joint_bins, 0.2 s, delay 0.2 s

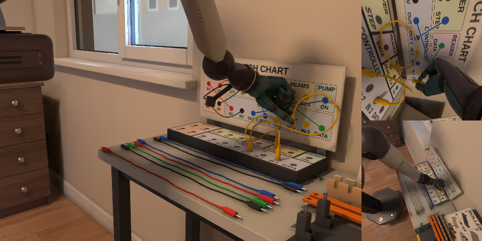R joints 26 66 10 90 12 -39 -75, 668 -255 127, 29 -71 -64, 95 31 8, 0, tips 16 36 125, 16 57 126, 7 45 63, -10 43 56, -22 42 51. Torso joints 777. Base. Camera -98 -701 332, 64 73 -25, 75 -66 1

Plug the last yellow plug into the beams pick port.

129 132 129 126 126 126 126 0 127 127 128 128 129 128 128 128 128 128 128 128 128 128 128 128 128 128 128
